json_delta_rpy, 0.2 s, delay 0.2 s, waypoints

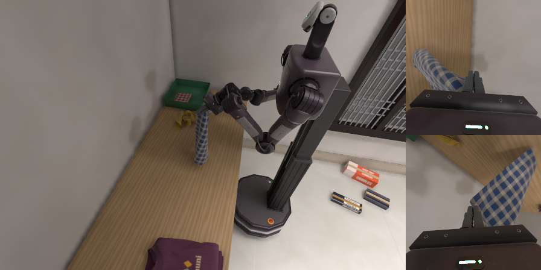R 475 -34 359, 84 21 -51, -48 73 -49, 2. L 531 147 459, 73 8 -68, 68 -4 73, 2. Base. Camera 357 987 1145, 12 -70 -70, -98 -20 2

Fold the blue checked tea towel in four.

{"right": {"position": {"x": -8.9, "y": -22.7, "z": 38.5}, "rotation": {"roll": -18.4, "pitch": 7.7, "yaw": 9.3}, "grip": 0.03}, "left": {"position": {"x": -32.6, "y": 11.1, "z": -8.4}, "rotation": {"roll": 1.3, "pitch": 1.3, "yaw": 0.5}, "grip": 0.00}, "base": {"forward": 0.3, "left": -0.5, "turn_left": 0.0}}
